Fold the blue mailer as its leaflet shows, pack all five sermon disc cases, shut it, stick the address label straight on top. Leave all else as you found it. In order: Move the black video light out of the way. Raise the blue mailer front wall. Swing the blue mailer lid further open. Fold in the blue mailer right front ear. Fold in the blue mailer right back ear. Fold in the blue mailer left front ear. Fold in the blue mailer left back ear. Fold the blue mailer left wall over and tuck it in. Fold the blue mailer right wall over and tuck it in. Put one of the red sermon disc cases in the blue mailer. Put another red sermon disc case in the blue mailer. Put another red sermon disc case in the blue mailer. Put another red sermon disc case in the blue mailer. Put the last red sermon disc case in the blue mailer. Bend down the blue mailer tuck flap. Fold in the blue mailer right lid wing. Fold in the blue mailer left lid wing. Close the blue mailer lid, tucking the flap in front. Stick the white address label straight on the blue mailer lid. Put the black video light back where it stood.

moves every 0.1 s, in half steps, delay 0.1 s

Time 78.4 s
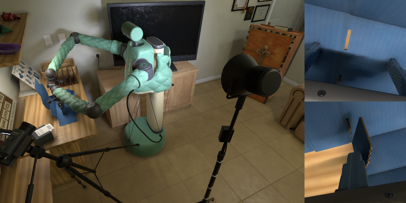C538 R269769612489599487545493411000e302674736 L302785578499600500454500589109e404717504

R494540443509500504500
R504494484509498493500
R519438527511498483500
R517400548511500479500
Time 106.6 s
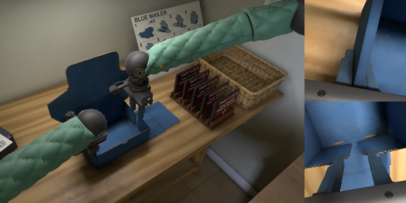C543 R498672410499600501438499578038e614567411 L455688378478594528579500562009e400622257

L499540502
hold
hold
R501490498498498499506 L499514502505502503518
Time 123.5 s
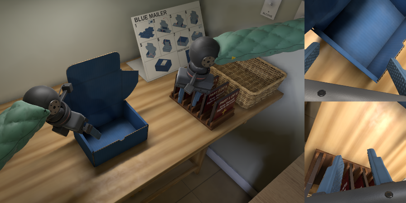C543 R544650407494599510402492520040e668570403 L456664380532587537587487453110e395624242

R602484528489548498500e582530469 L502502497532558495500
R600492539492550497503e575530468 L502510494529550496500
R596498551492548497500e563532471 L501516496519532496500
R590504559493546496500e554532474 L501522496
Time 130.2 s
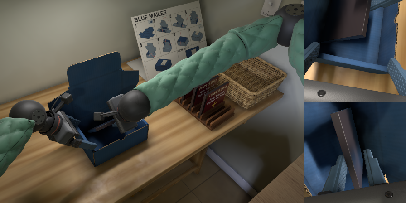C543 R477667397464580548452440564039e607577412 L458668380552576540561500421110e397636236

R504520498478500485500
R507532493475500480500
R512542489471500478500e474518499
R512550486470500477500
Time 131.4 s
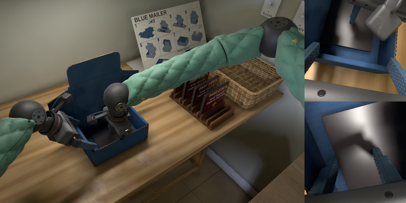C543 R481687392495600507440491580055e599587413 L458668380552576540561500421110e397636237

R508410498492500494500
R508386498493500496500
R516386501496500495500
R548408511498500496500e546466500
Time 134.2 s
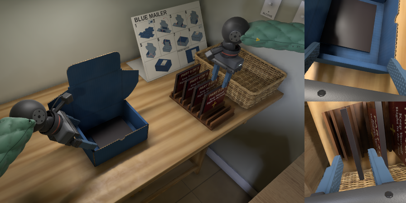C543 R575653437500600500436499577042e694587394 L458668380551576540561500421110e397636236

R499536494500498500460
R499504497502500501460
R501496496500500500475
R499496497
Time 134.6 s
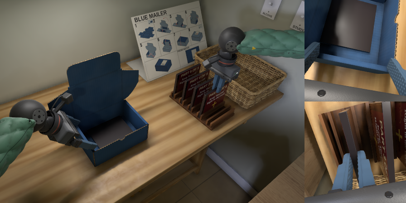C543 R574660437500600500436500576010e693588395 L458668380551576540561500421110e397636236

hold
R499472497
R498428496
R481406482502500501500
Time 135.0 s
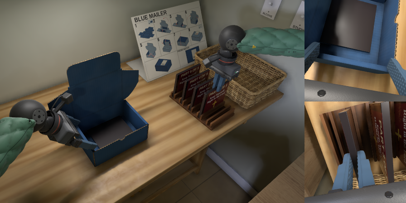C543 R574656437500600500435500576009e693588395 L458668380551576540561500421110e397636236

R452416457505502503500e472468513
R432440437508502506500e459464518
R427452426510502510500
R432468418515502513500
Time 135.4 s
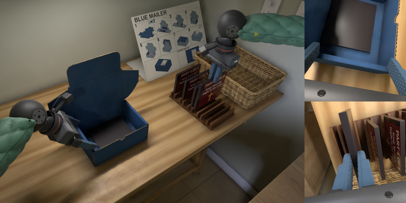C543 R564641427497600504436495577009e690582396 L458668380551576540561500421110e397636236

R437480411522504517500
R435490410524504521500e471484511
R428492415526504522500
R415494425524504521500
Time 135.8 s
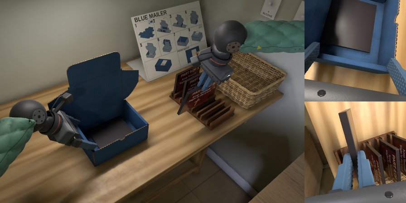C543 R550638410485597520440475576009e686579397 L458668380551576540561500421110e397636236

R405500445519502515500e408476536
R392502463514500512500e388470540
R389504475512500511500e380474537
R385504480514500512500e375482534
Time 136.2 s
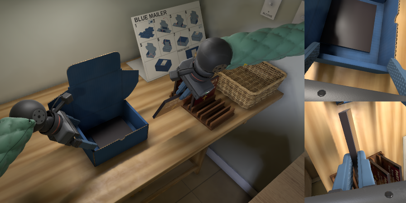C543 R530638400475591533445459573009e669573404 L458668380551576540561500421110e397636237

R388506484515498510500e376490529
R389504485515500510500e375490524
R388506484512500511500e374492518
R389504485512500511500e376498512
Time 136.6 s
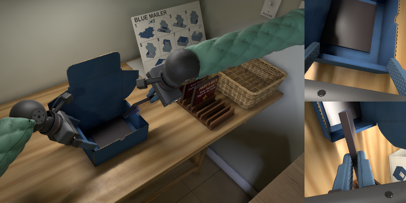C543 R506640397469586541448448568009e645569410 L458668380551576540561500421110e397636237

R386504486514500512500e373504508
R396522490513500509500e382514507
R416550496508500506500e399532506
R446554502e429536505
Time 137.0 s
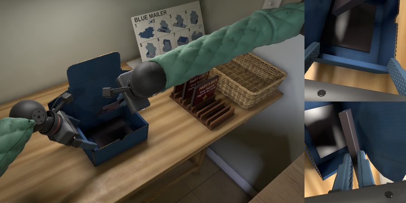C543 R483644394464580548452440564009e620569411 L458668380552576540561500421110e397636237

R478530504
R501504503502498501500
R506496502
hold
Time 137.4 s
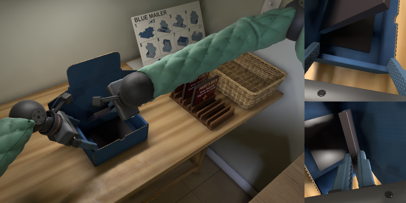C543 R478650394463579549452439563009e612572412 L458668380552576540561500421110e397636236

R501510503
R498532506
R497552508
R498558511
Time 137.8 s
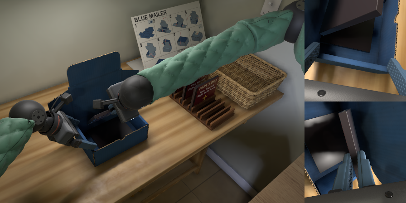C543 R478654395463579549452439563009e611574412 L457668380552576540561500421110e397636236

R499548509501500503500e485532504
R498530506
R498516503498500499524
R500510500495500497500
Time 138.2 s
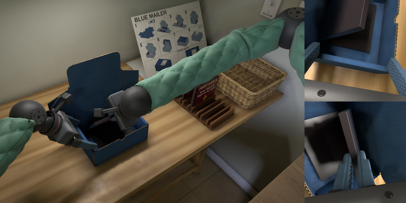C543 R477664397462579549452438563009e610580413 L458668380552576540561500421110e397636236

R501510498490500493540
R503520499482500488540
R504526498476500481524
R510538490473500479500
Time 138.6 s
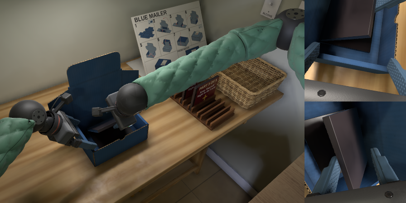C543 R477667397468585541448448568055e609581413 L458668380552576540561500421110e397636236

R513548485470500477500
R512552486470500477500
R510550490471500478500e467530499
R508550491471500478500
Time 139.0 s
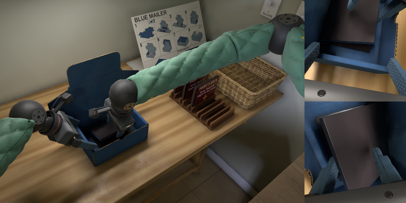C543 R479677394483596522442472576055e605585414 L458668380552576540561500421110e397636236

R506540495478500483500
R504530498486500488500
R504524498488500492500
R504514498490500493500
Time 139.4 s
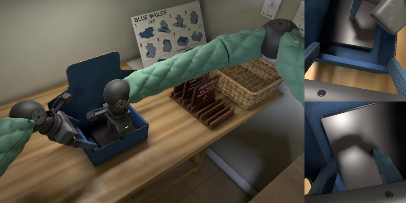C543 R480684393493599509440489579057e601589413 L458668380551576540561500421110e397636237

R507482497488500492500
R508434498491502492500
R510400500493500496500
R512388501493500496500e511452495
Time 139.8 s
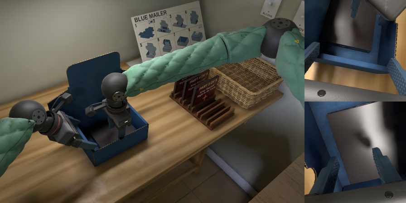C543 R481677393498600503440496580055e602588413 L458668380552576540561500421110e397636236

R533404512
R565426532498500496497
R597450549498498499495
R608462554
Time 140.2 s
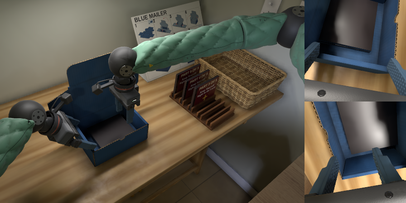C543 R490659397500600500439500579055e611579413 L457668380552576540561500421110e397636236

R609466557500498500497e605498499
R609470557e601498494
R606472557e596502490
R605476562e596510488
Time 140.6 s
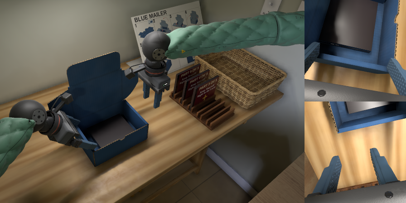C543 R513653409499600500438499579048e635578413 L458668380551576540561500421110e397636236

R605480566499498497496e592512485
R605484569e586516484
R600488570e580518482
R600492573500500500500e577520480
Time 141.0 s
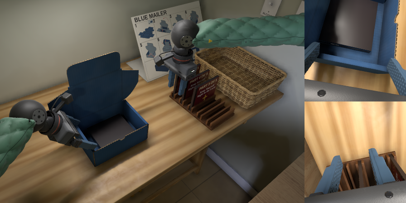C543 R535649423500600500437500578044e657579409 L458668380551576540561500421110e397636236

R599494575500498500500e571518478
R599494575
R594498571501498498497
R588504567
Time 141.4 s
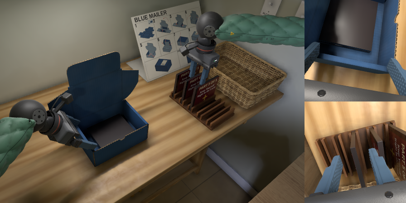C543 R556648439499600499437500577044e675583403 L458668380551576540561500421110e397636236

R564506548
R530502520
R506498502
hold
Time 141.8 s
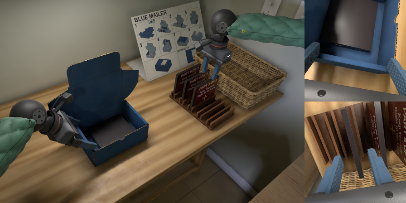C543 R567650447500600500436500577041e684587400 L458668380551576540561500421110e397636236

hold
hold
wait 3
R498496496e487490505
R496494495e489492505
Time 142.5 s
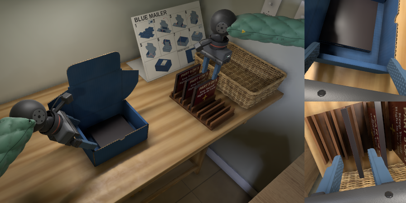C543 R567650447500600500436500577041e684587400 L458668380551576540561500421110e397636236

hold
hold
hold
R499538497
R499570494500498500460
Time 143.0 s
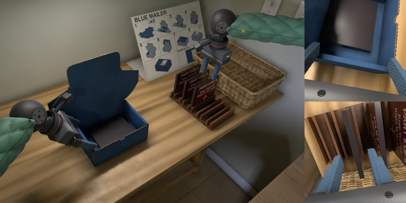C543 R566650447500600500436500577041e684586400 L458668380551576540561500421110e397636236

R499558494
R499518497
R499498497
hold
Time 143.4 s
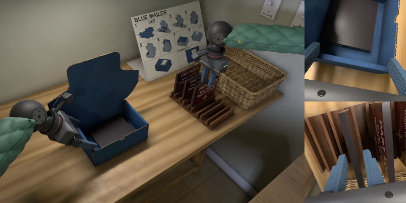C543 R566660447500600500436500577015e683589400 L458668380551576540561500421110e397636236

hold
R499490497
R499452497
R493414493e489472502
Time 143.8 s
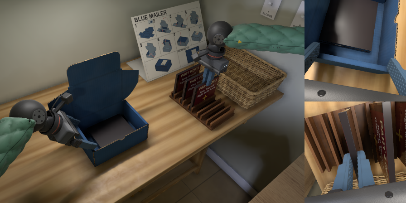C543 R566659446500600500436500577009e683589400 L458668380551576540561500421110e397636236

R470408473503500502500e476468508
R444426450507502504500e465470512
R431448434508502506500e461476515
R431458427512502508500e464482514
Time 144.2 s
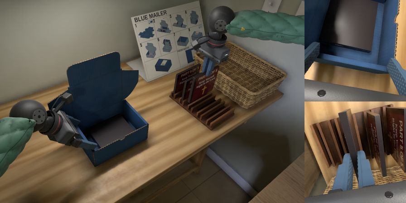C543 R560644442498600502436497577009e682584400 L458668380551576540561500421110e397636236

R435472417517502514500e477486509
R439484412521504519500e484490506
R437490411526504522500e480496508
R434492419524504521500e467496514
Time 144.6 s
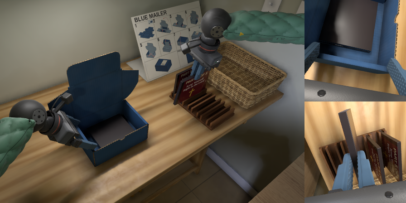C543 R547638425489598514439482577009e678580401 L458668380551576540561500421110e397636236

R422496426522502517500e442484521
R412500438519500515500
R402502448515500513500
R398504458514500512500
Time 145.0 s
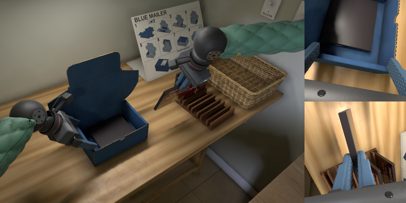C543 R531638410477593530444462574009e668577405 L458668380551576540561500421110e397636236

R397506464512500511500e387486527
R395506465514500512500e383486522
R397504464515500510500e383492520
R399506463515500510500e385498516
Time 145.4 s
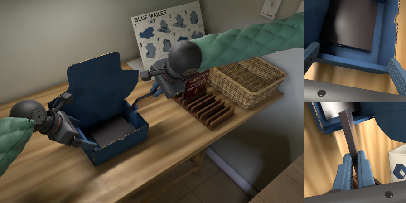C543 R509639403470587539448451570009e647574410 L458668380551576540561500421110e397636237

R397504464514500512500e381500511
R399510468512500511500e382508507
R414536478510500507500e395524506
R435558492507500504500e419536505
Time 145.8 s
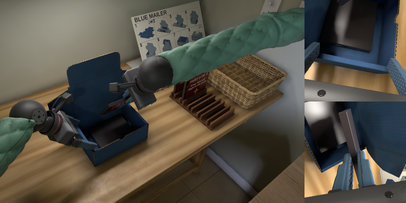C543 R487641396464581547452441565009e623573412 L458668380551576540561500421110e397636237

R465546498
R490514500
hold
hold
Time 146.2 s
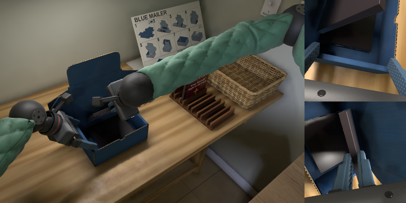C543 R478650395463579549453438563009e612577413 L458668380552576540561500421110e397636236

hold
hold
R504498501
R506498502
hold
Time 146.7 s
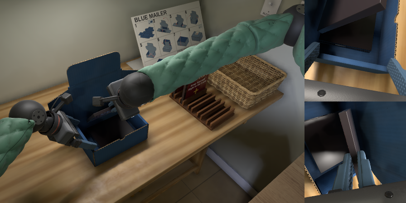C543 R478650395463579549453438563009e613577413 L458668380552576540561500421110e397636236

hold
R502498501
hold
R499514502
R494550508499498502500
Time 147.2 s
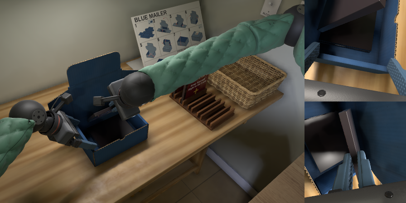C543 R479650395463579549453438563009e613578413 L458668380552576540561500421110e397636236

R492566512
R493548510e483530503
R497522505500498500524
R499510502497498498500
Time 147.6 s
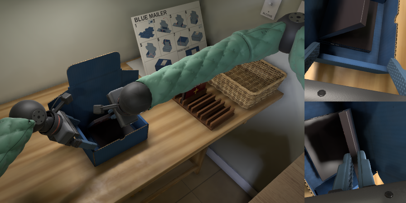C543 R477661397463579548452439563009e611584414 L458668380552576540561500421110e397636236

R501516503490500493540
R500516500483500489524
R505522496480500484500
R510536490473500479500
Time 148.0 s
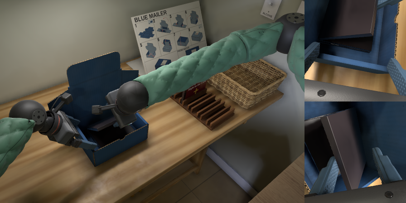C543 R477664397466584543449445567055e610584414 L458668380552576540561500421110e397636236

R512546486470500477500
R512552486470500477500
R511552488471500478500e471530500
R510550490471500478500
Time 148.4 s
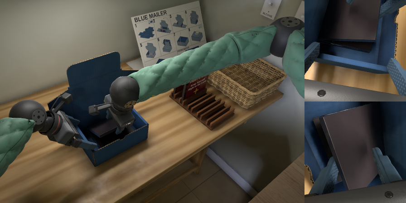C543 R479673395481595525442469575055e607588414 L458668380552576540561500421110e397636236

R506538495476500481500
R504530498483500489500
R504528498488500492500
R505518496490500490500
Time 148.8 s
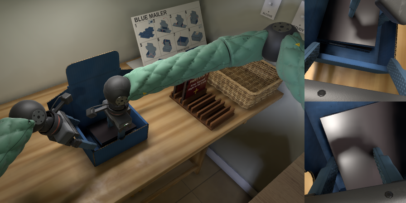C543 R480680393492599509440488579058e603592414 L458668380551576540561500421110e397636237

R507484497490500490500
R508436498490500493500
R514396505492500494500e511458498
R526388515493500496500e521452497
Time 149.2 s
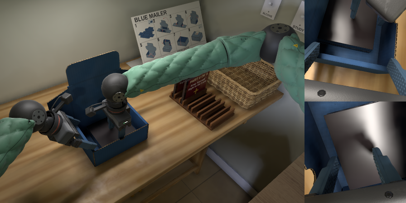C543 R481678393497600503439496579055e603592414 L458668380552576540561500421110e397636236

R546406536495500497497
R573434564497498498500
R591456583498498499494
R598466591e591498501
